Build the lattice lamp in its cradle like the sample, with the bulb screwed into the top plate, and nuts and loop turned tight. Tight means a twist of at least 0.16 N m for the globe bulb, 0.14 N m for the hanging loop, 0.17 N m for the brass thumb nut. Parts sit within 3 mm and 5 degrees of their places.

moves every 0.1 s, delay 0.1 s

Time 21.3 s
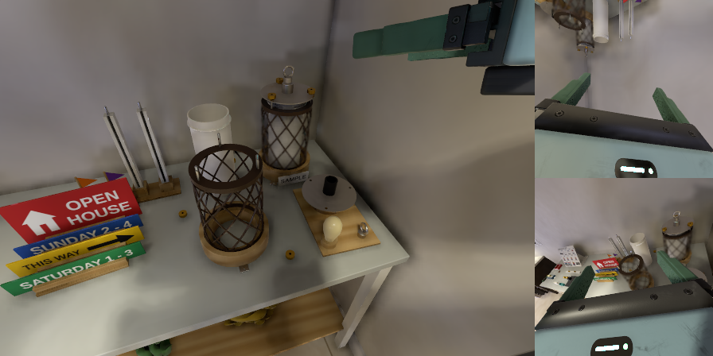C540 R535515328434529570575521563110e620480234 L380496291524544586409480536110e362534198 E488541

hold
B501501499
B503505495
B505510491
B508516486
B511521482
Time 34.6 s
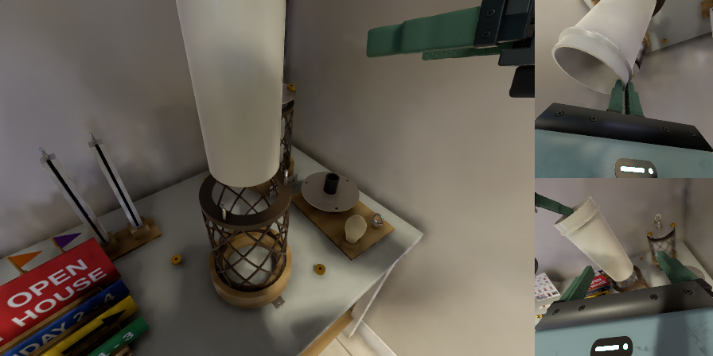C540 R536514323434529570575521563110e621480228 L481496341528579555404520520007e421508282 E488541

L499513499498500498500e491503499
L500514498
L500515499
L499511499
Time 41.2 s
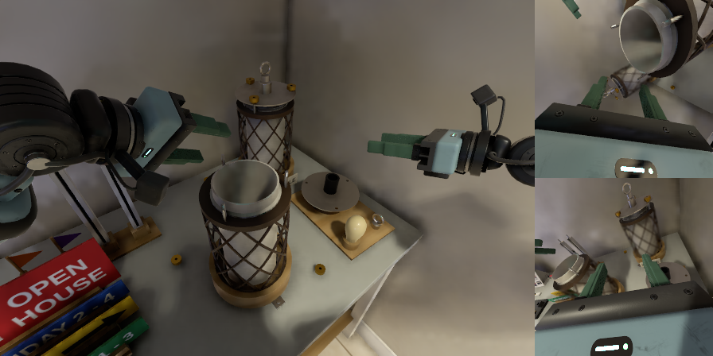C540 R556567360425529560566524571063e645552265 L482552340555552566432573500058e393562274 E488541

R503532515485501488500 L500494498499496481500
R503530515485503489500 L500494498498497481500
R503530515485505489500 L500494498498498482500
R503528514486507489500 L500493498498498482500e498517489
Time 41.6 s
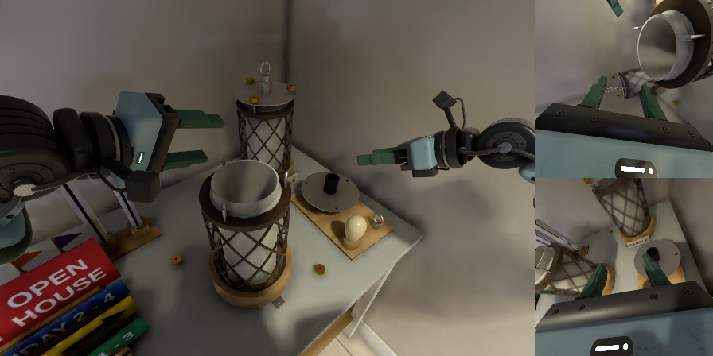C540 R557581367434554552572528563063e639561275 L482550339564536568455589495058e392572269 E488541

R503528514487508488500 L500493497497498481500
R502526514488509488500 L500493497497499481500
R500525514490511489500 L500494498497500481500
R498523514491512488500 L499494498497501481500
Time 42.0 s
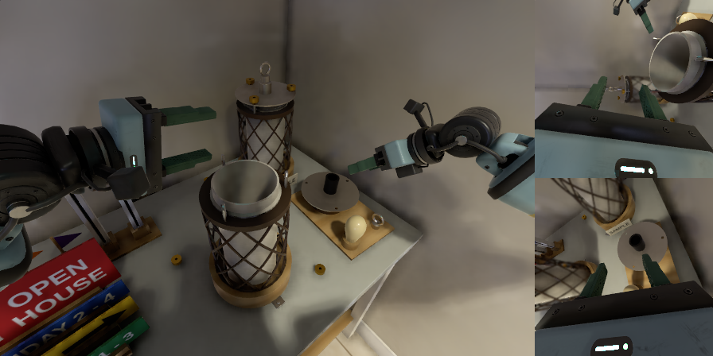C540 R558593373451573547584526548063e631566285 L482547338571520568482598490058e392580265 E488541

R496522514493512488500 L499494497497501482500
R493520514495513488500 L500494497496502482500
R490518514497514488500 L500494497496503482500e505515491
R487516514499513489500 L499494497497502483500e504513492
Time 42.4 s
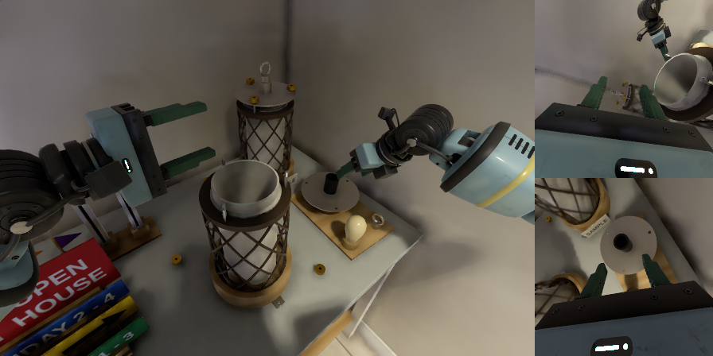C540 R556603379474585546595514528063e621569295 L482544337576503565510598484058e395589260 E488541

R486513512501512490500 L499494498497502485500e505512493
R488508508502509493500 L500495498497502489500
R492503505502505496500 L500496498499502494500
R496502502 L500498498500501498500
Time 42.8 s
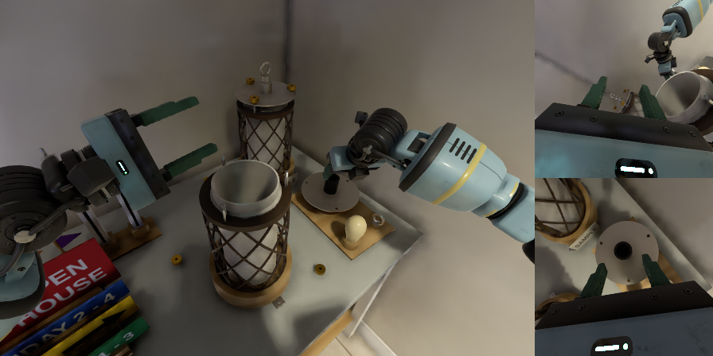C540 R551607384493587549599501512063e609572303 L482542336577491563528594479058e397594257 E488541

hold
L500500500500500500500
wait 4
L500501501
hold
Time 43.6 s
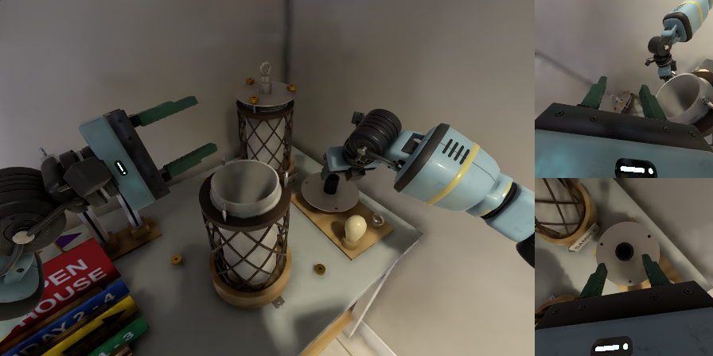C540 R550607384494586550599500512063e608572303 L482542335577490563529593479058e396594257 E488541

hold
R500501500
R501505502
R501510505
R501515509501500500500
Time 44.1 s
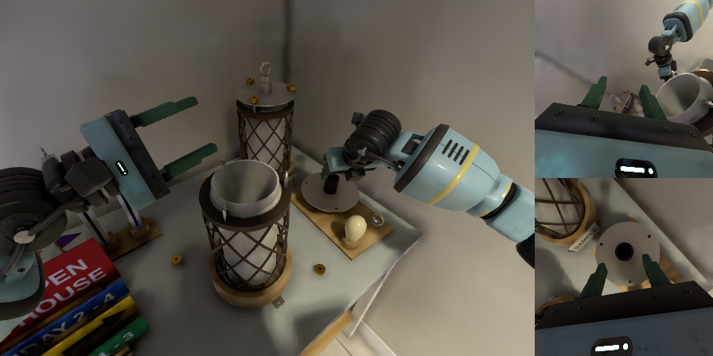C540 R550608385494586550599500512063e608572303 L482542336577490563529593479058e397594257 E488541

R500519512
R499522513
R498523513
R499519511
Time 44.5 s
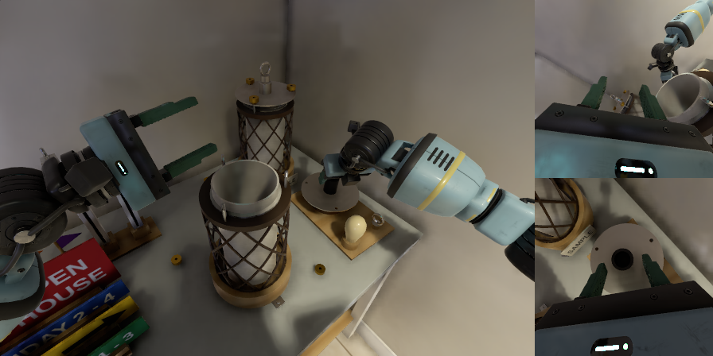C540 R550616390494586550599500512063e604575304 L482542336577490563529593479058e396594257 E488541

R499511507
R500504503501500500500
hold
R500500500
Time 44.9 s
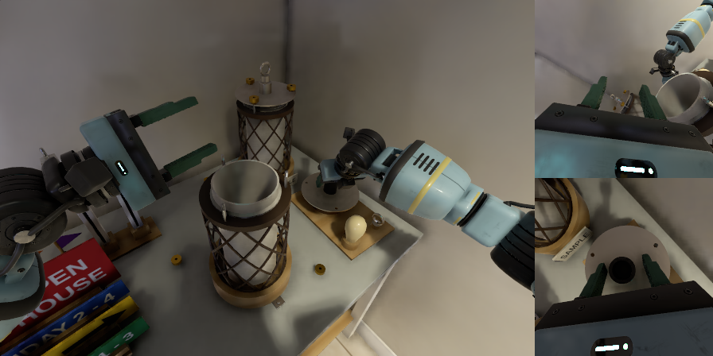C540 R550622393494586551599500512063e601577305 L482542336577490563529593479058e397594257 E488541

R500500500500500500460
R500500500500500500460 L500500500
R500500500500500500460
R500500500500500500460
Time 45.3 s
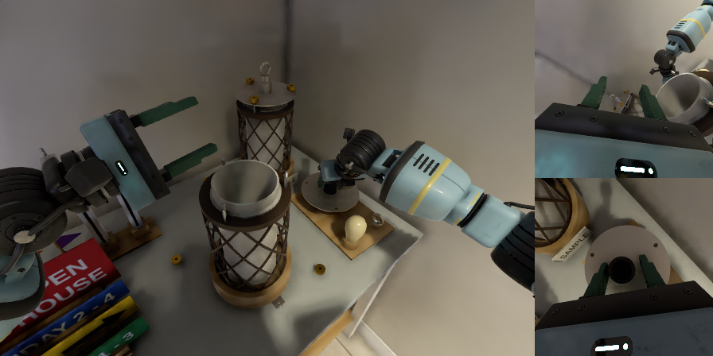C540 R550622393494586551599500512046e602577304 L482542336577490563529593479058e397594257 E488541

R500500500500500500490
R500500500500500500490
R500500500500500500490
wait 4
R500494500
R500486500 L500500499
R499472501
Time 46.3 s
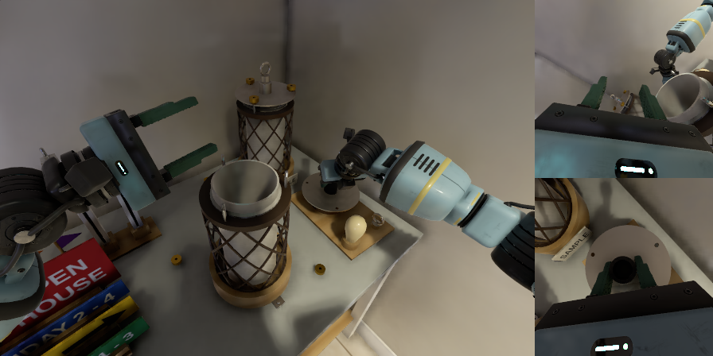C540 R550622393494586551599500512038e602577304 L482542336577490563529593479058e397594257 E488541

R499463499
R499459498500500503500
R498461496501500508500
R496461493502501512500
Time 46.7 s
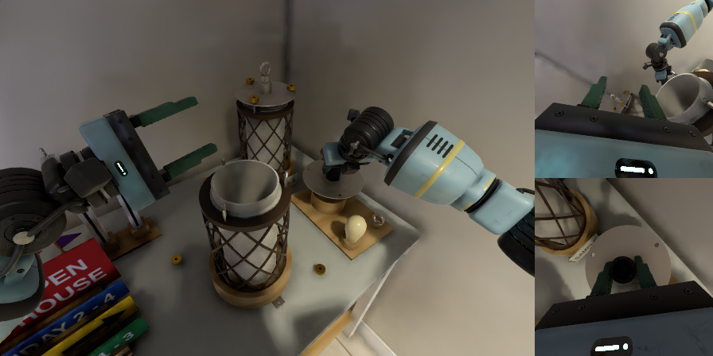C540 R549607392492586551599502512038e603572306 L482542335577490563529593479058e397594257 E488541

R493460490501501515500
R491458487501500517500
R490457484501500518500
R489458481500500518500
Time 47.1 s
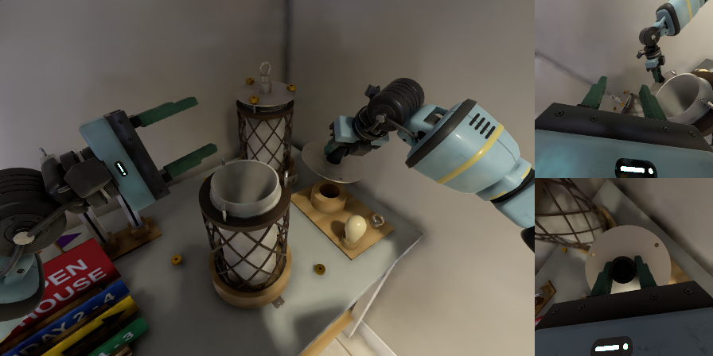C540 R547590388475581553597523511038e609569304 L482542335577490563529593479058e396594256 E488541

R488459480499500518500
R486460479499499518500
R484460477499499518500
R483461476498499518500
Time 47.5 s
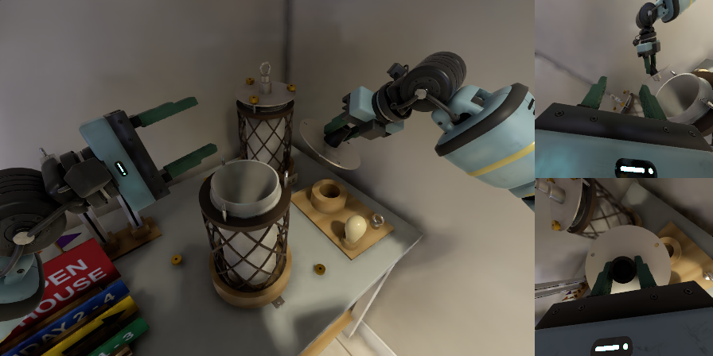C540 R541572380453571552587549511038e614567301 L482542335577490562529593479058e396594257 E488541

R483463475497498518500
R481465474497498518500
R478466474497498518500
R476468474496497518500
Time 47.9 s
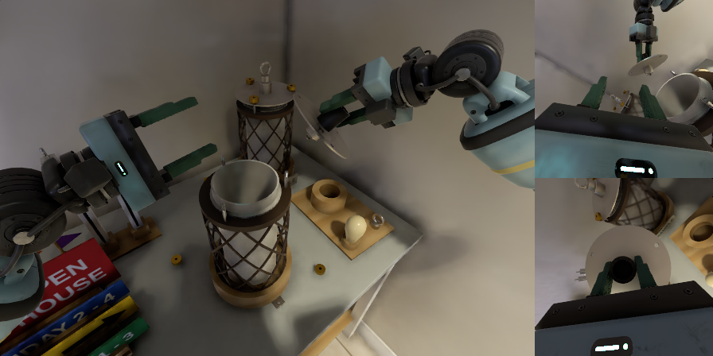C540 R532553367432555549567573511038e616568299 L482542335577490563529593479058e396594257 E488541

R474470473496497517500
R472473473496497517500
R469477475496496517500
R468484478495496516500
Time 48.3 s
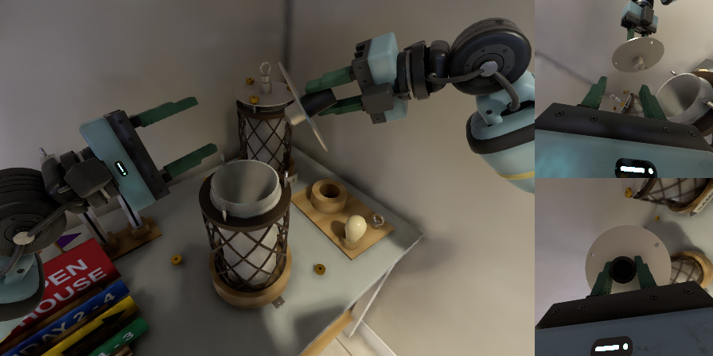C540 R522542357420541543549587509038e614570300 L482542335577490563529593479058e396594257 E488541

R467489481495496515500
R467495486497497511500
R470501490498498507500
R477503493
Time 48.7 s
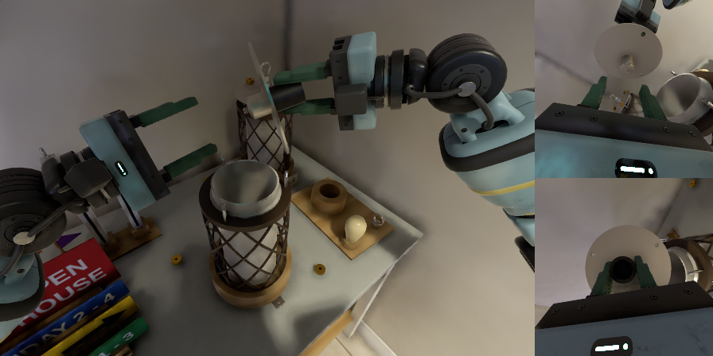C540 R507537349410525536529596505038e606576302 L482542335577490563529593479058e397594257 E488541

R484503496
R492501498
R498500499500499501500
Re503498499
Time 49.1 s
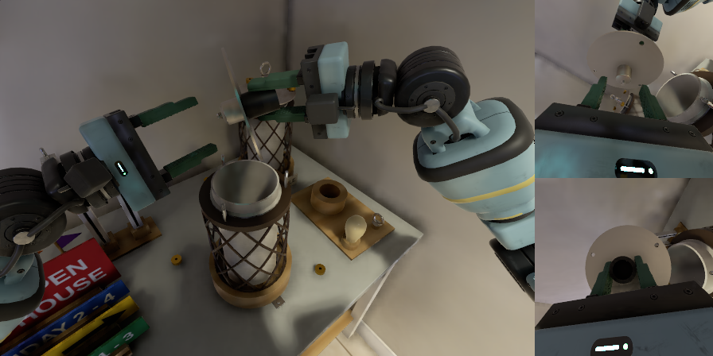C540 R500539347409523535526596504038e601579304 L482542335577490563529593479058e397594257 E488541

hold
hold
L504500502500499500500
L508499505500498500500
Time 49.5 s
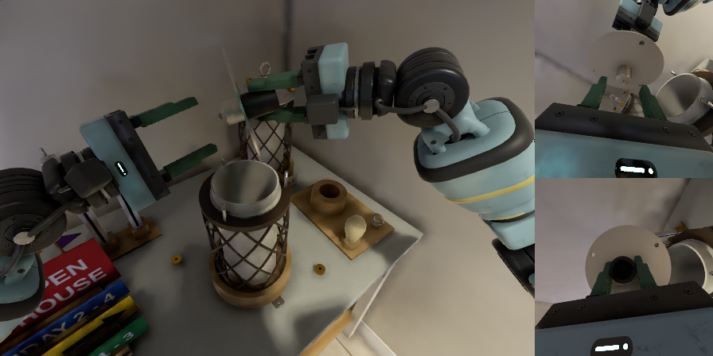C540 R500539347409523535526597505038e602578304 L482542336577490563529593479058e397595257 E488541

L511498507500498500500
L512498509
L515498512
L517498514
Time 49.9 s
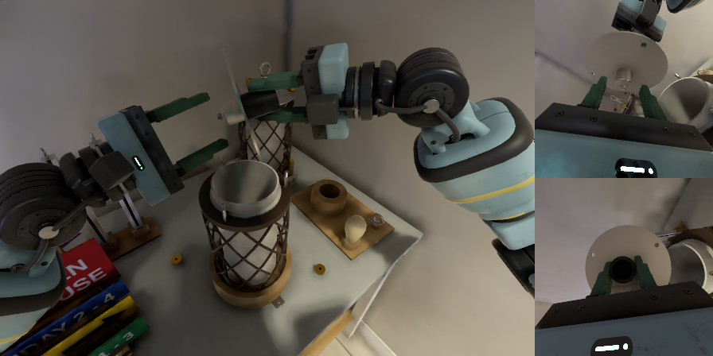C540 R500539347409523535526597505038e602578304 L486541338576490564530593480058e402596260 E488541

R500499500 L515499512
L510499508e509498509
L505499504e503498505
Le501499501
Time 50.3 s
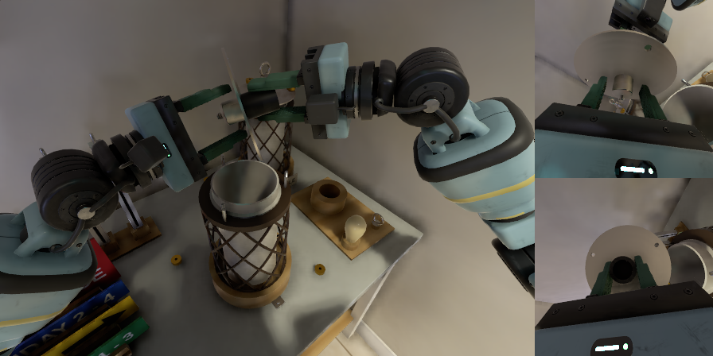C540 R500539347409523535526597505038e602578304 L492541343576490564529593480058e408595265 E488541

hold
L500500500500500500460
L500500500500500500460
L500500500500500500460
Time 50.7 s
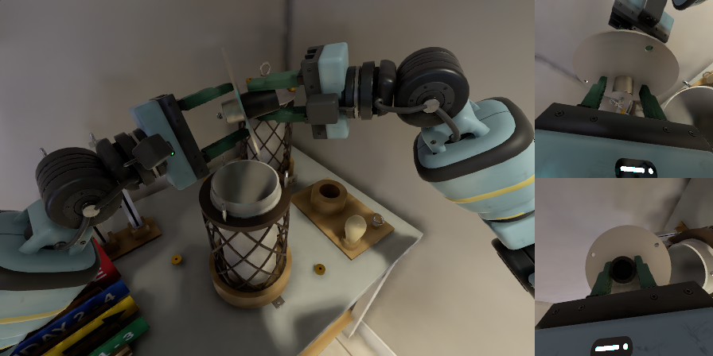C540 R500539347409523535526597505038e602578304 L493541344576490564530593480050e409595266 E488541

L500500500500500500460
L500500500500500500490
L500500500500500500490
L500500500500500500490
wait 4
R500499500500500500524
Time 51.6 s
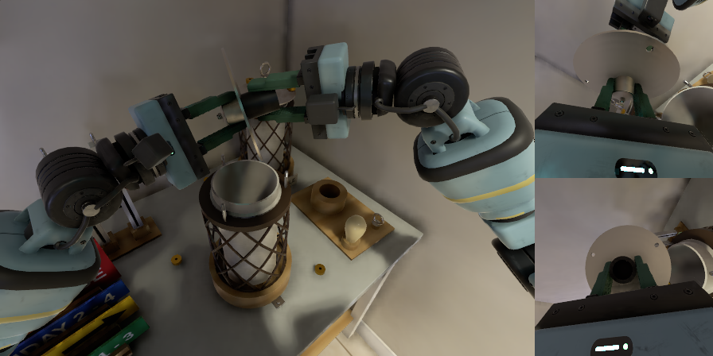C540 R500539347409523535526597505038e602578304 L493541344576490564530593480033e409595266 E488541

hold
L500500499
hold
hold
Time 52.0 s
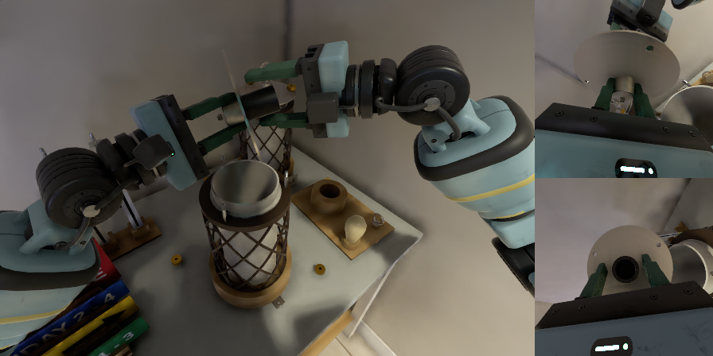C540 R500538347409523535526597505062e602578304 L493541344576490564529593480033e409595266 E488541

hold
R503500498
R509499496 L500499500
R518496493
R527493490
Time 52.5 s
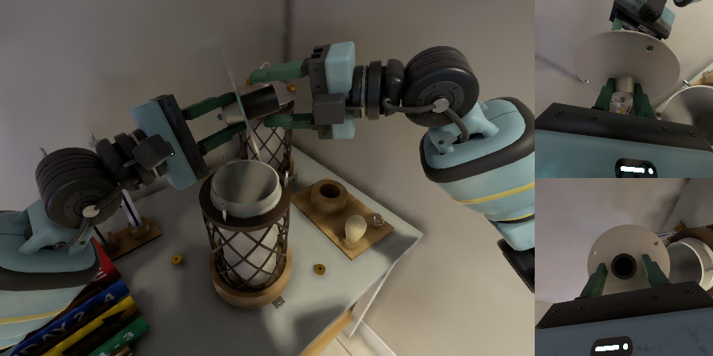C540 R504538345409523535526597504062e606578302 L493541344576490564529593480033e409595266 E488541

R528494490501500499500
R524497492502499497500
R519500494504498494506
R518505496506497490500
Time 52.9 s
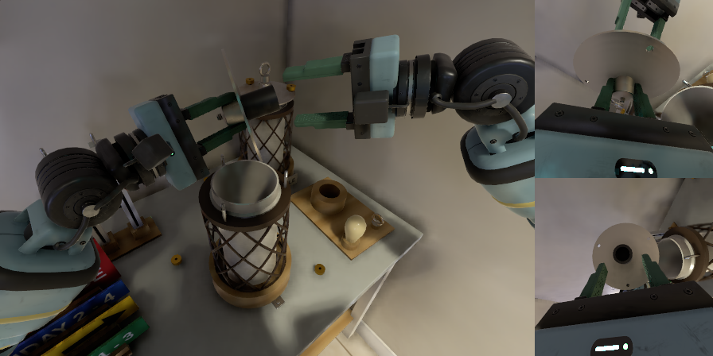C540 R513536342409525535529596507062e613576298 L493541344576490564529593480033e409595266 E488541

R518509497508496487500
R518512499509495485500
R518514501509494485500
R518516502509493485500
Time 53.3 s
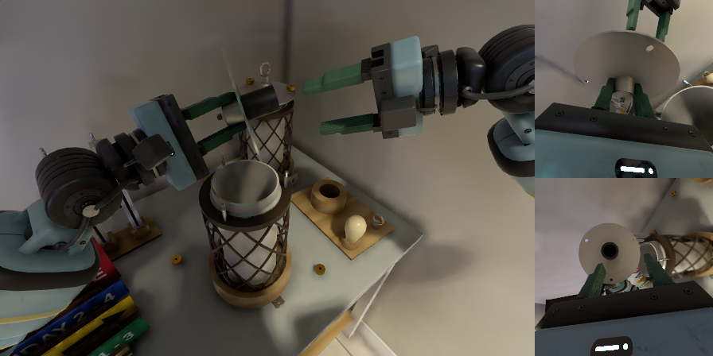C540 R521540341414538533546586521068e619571296 L493541344576490564529593480033e409595266 E488541

R517517503509492485500
R516518504509492485500
R515519504508492485500
R515519505508492486500
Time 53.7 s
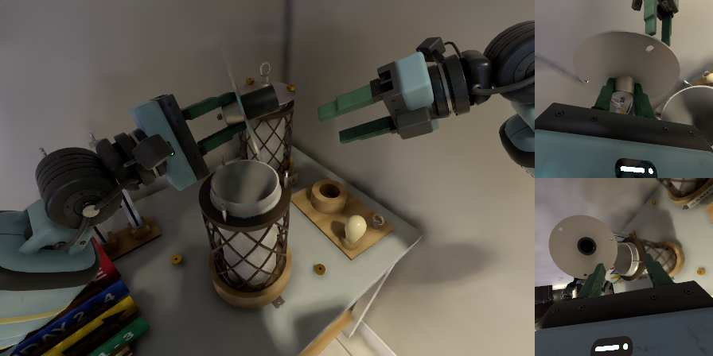C540 R529548342421553529561570538068e622568294 L493541344576490564529593480033e409595266 E488541

R516519506507491486500
R515520505507490486500
R514520505507490486500
R514521506507490486500
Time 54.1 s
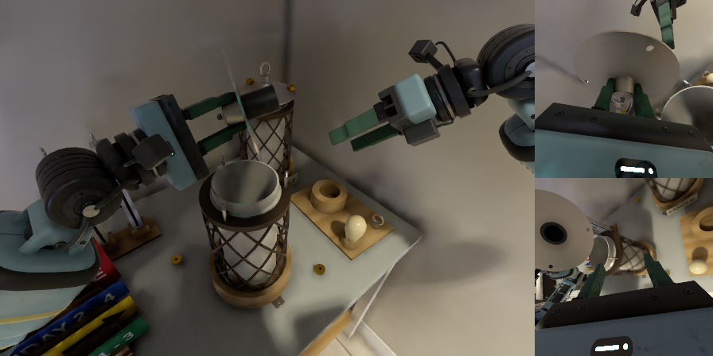C540 R536557344430567525567551554068e624566293 L493541344576490564529593480033e409595266 E488541

R514521506506489486500
R514521506506489486500
R513521506505489486500
R513521506505488486500
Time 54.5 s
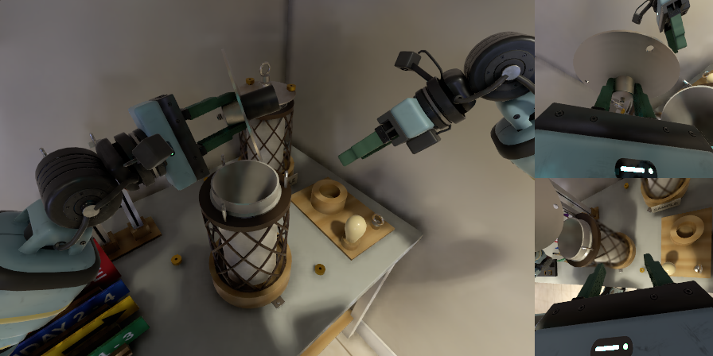C540 R542566347442578521566530569068e624565294 L493541344576490564529593480033e409595266 E488541

R512521506504487487500
R512521506504487487500
R512521506504487487500
R511522505503487487500
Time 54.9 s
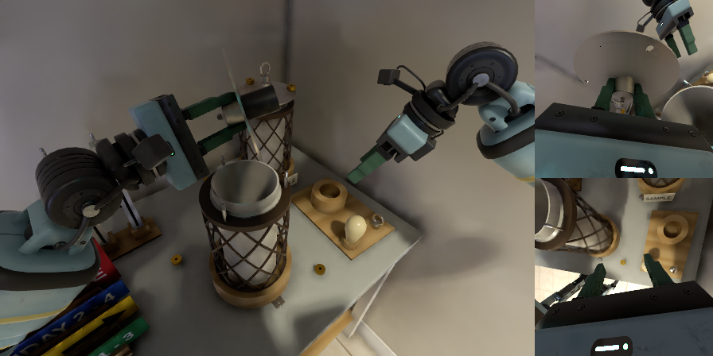C540 R547576350455588516555513582068e622565295 L493541344576490564529593480033e409595266 E488541

R510523504502487487500
R510522505502487488500
R510522505501486488500
R509522504500486488500
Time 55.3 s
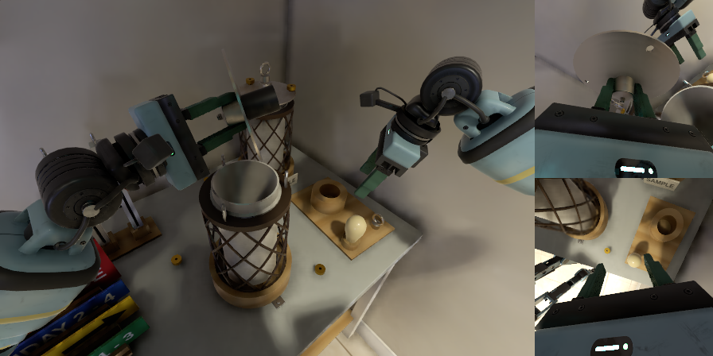C540 R552586352470595511538502592068e620565297 L493541344576490564529593480033e409595266 E488541

R507522503500486488500
R507522503500486488500
R507522502499485489500
R506522502498485489500
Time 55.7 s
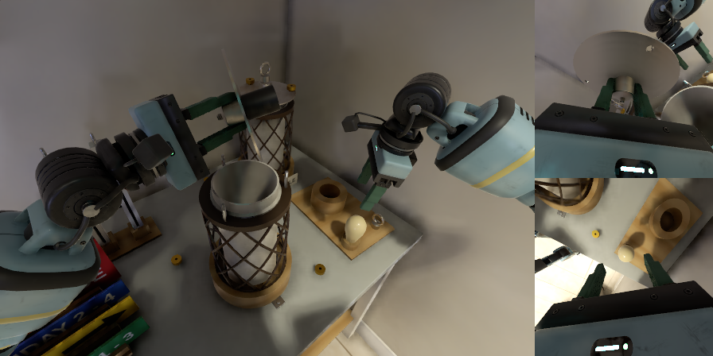C540 R556597353488599505514497599068e616567300 L493541344576490564529593480033e409595266 E488541

R504523501498487490500e494496506
R503523500498490492500e496495505
R503520500498494495500
R501517500499497498500
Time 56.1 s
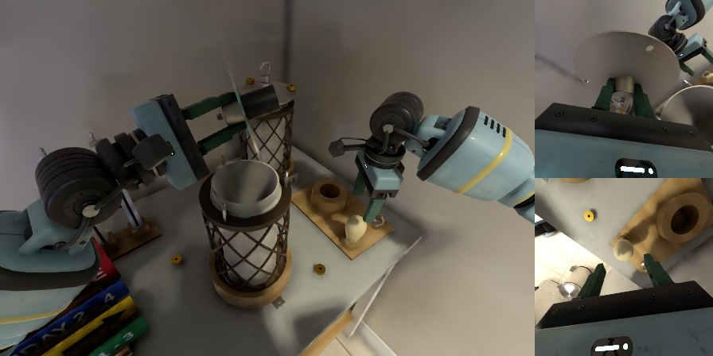C540 R557605354499600500498500600068e614565302 L493541344576490564529593480033e409595266 E488541

R500512500
hold
R500501500
hold
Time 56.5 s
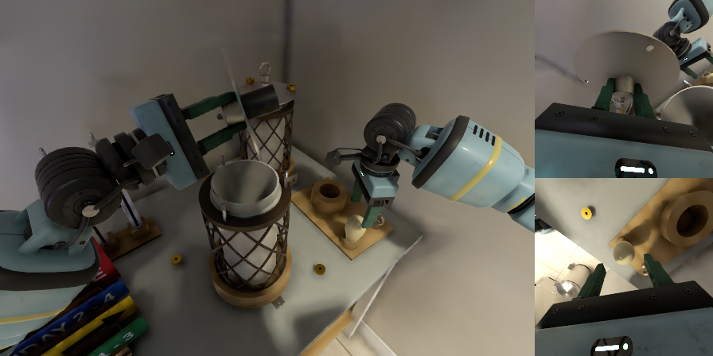C540 R557610354500600500497500600068e613567302 L493541344576490564529593480033e409595266 E488541

hold
R500504500
R500509499
R499517499
R499524500
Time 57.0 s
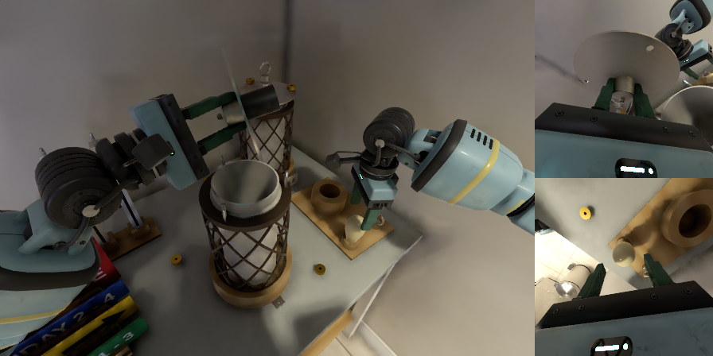C540 R557612354500600500497500600068e613568301 L493541344576490564529593480033e409595266 E488541

R499526500
R500524500
R500518500
R500511500
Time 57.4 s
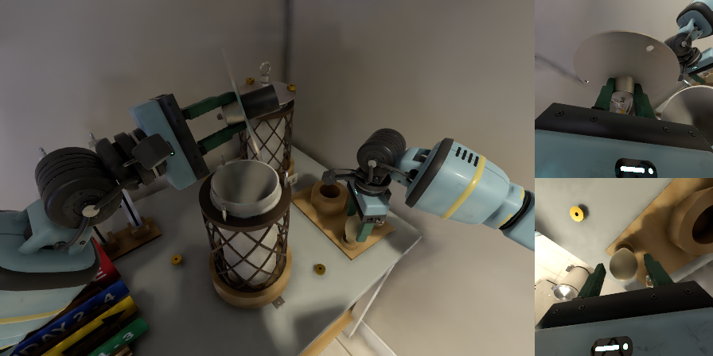C540 R557623354500600500497500600068e613572300 L493541344576490564529593480033e409595266 E488541

R500505500
hold
hold
R500500500500500500474
hold
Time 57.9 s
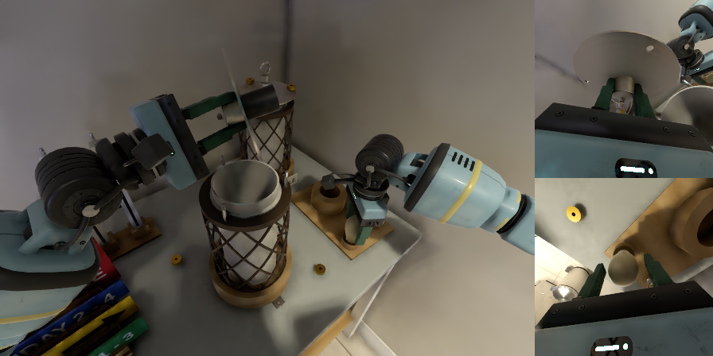C540 R557625354500600500497500600068e613573300 L493541344576490564529593480033e409595266 E488541

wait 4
R500499500500500500494
hold
hold
hold
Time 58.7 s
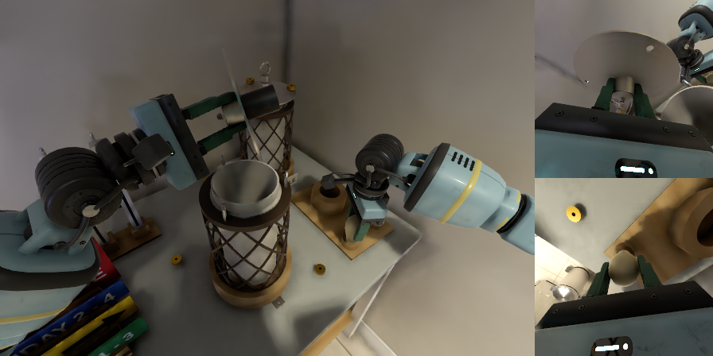C540 R557625354500600500497500600047e612573300 L493541344576490564529593480033e409595266 E488541

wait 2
R500494499
R500485499
R500475500
R500469500500499501500
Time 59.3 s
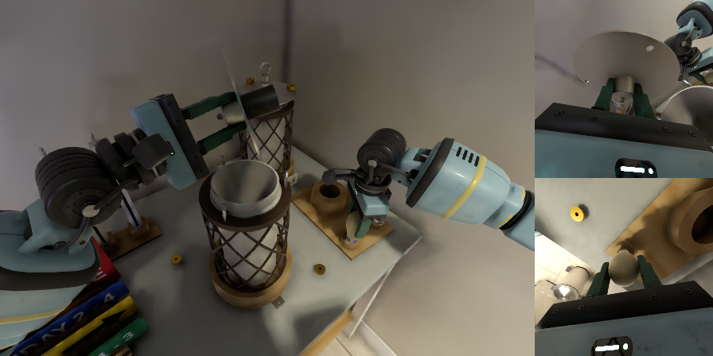C540 R557621354500600500497500600047e613572300 L493541344576490564529593480033e409595266 E488541

R498468500500495503500
R497470498499491505500
R496472498498488508500
R495472498499486510500
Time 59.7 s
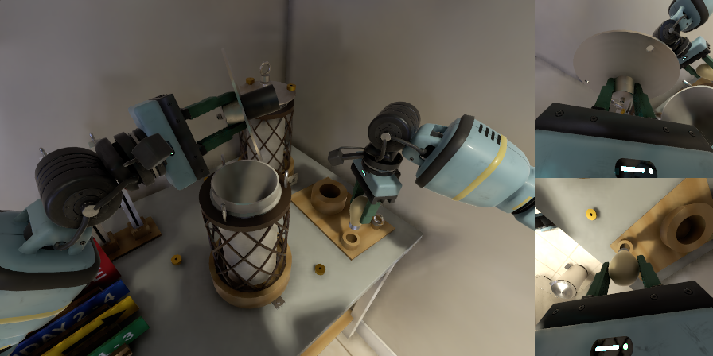C540 R556607353494600499487500599047e614567301 L493541344576490564529593480033e409595266 E488541

R495472498500485510500
R494471498500485511500
R494472499501485511500
R494473499501485511500
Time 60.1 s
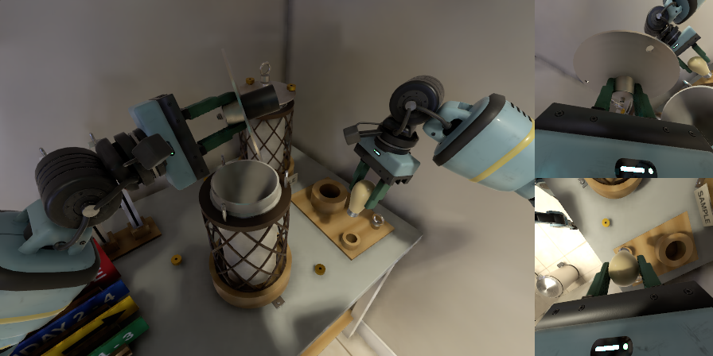C540 R554595353479598496465496594047e616563301 L493541344576490564529593480033e409595266 E488541

R494473498502485511500
R494473499503485511500
R494473499503486511500
R494473500503486511500
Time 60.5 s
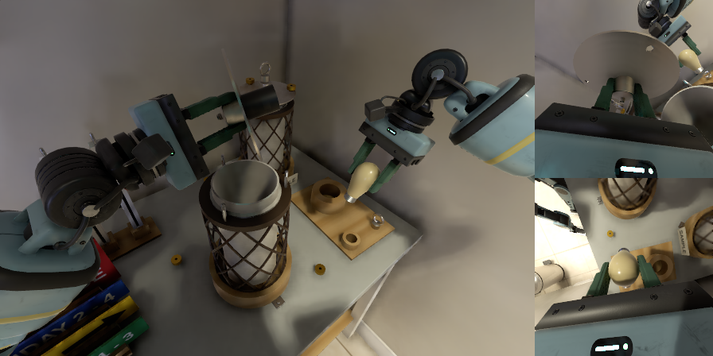C540 R551583352464593493446485583047e617561301 L493541344576490564529593480033e409595266 E488541

R494474500504486512500
R494475500505487512500
R494475500506487512500
R494474500506487512500
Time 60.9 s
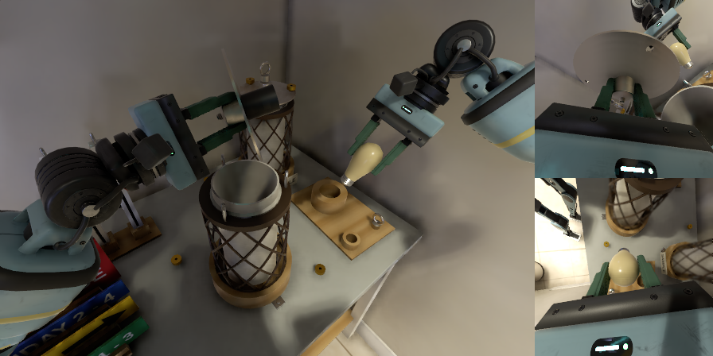C540 R549571352450586490434469569047e617560302 L493541344576490564529593480033e409595266 E488541

R494475500506487512500
R493476501507488512500
R493476501507488512500
R493476500507488512500
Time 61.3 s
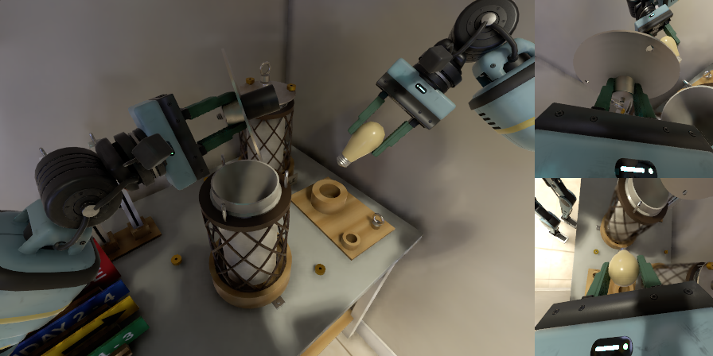C540 R546560352437576488430450551047e615559303 L493541344576490564529593480033e409595266 E488541

R493477500508489513500
R493478500509490513500
R493478501509490513500
R492478501509490513500
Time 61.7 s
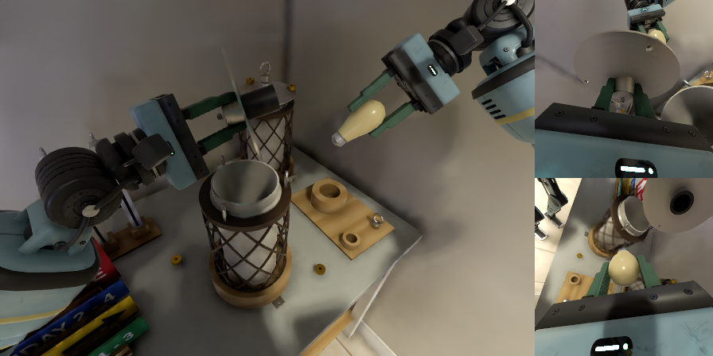C540 R543550352425565485434432532047e613559304 L493541344576490564529593480033e409595266 E488541

R491479500510491513500
R491480499510492513500
R491481499510492513500
R490482499511492513500
